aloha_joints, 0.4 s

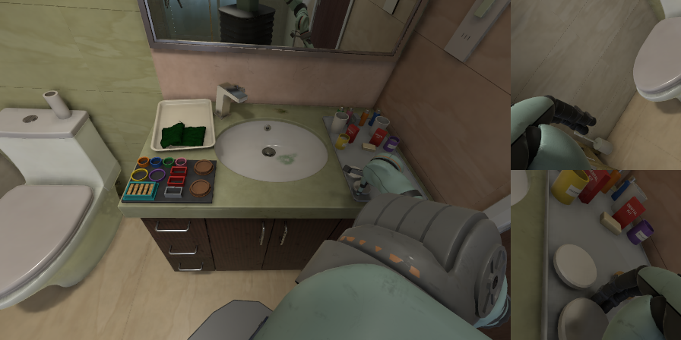R joints -33 31 42 107 43 -85 81, 123 -668 20, 0 0 -100, 9 -100 0, 56, tips 13 6 104, 18 75 105, 3 75 105. L joints 119 77 -146 135 -164 69 -67, 399 327 138, 0 0 -100, -87 -50 0, 81, tips 13 10 103, 18 -89 104, 3 -90 105. Torso joints 274. Base. Head -46 45. Camera 95 -59 600, 42 -51 -75, -72 -69 7
[2.085, 1.344, -2.555, 2.363, -2.862, 1.200, -1.176, 1.00, 0.013, 0.010, 0.103, 0.018, -0.089, 0.104, 0.003, -0.090, 0.105, -0.579, 0.544, 0.740, 1.876, 0.755, -1.492, 1.416, 0.70, 0.013, 0.006, 0.104, 0.018, 0.075, 0.105, 0.003, 0.075, 0.105, 0.274, 0.000, 0.000, 0.000, -0.806, 0.784]

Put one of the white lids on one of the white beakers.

[2.085, 1.343, -2.555, 2.363, -2.862, 1.200, -1.176, 1.00, 0.013, 0.010, 0.103, 0.018, -0.089, 0.104, 0.003, -0.090, 0.105, -0.578, 0.546, 0.740, 1.870, 0.755, -1.488, 1.413, 0.47, 0.014, 0.018, 0.104, 0.018, 0.068, 0.105, 0.003, 0.070, 0.105, 0.274, 0.000, 0.000, 0.000, -0.806, 0.784]
